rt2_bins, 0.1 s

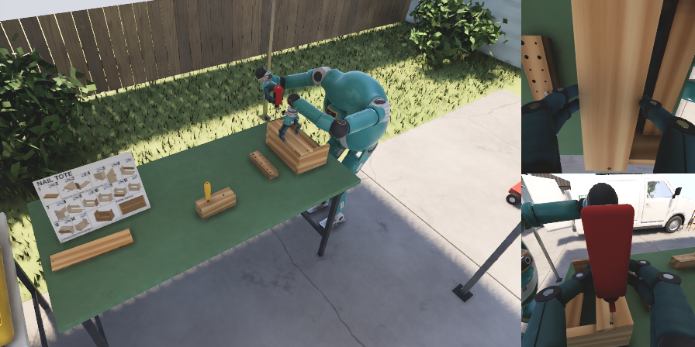R 435 -191 303, 15 97 -20, 99 -15 1, 35, tips 0 -24 144, 12 27 147, -12 28 147. L 451 -30 153, 0 0 -100, -100 3 0, 79, tips 0 51 145, 12 -45 146, -12 -45 146. Base. Camera 1529 1197 1359, -43 -59 -68, -83 55 5

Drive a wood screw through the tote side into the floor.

0 128 128 128 127 128 128 215 128 128 128 128 128 128 128 128 128 128 128 128 128 128 128 126 128 128 128 128 128 128 128 128 128 128 128 128
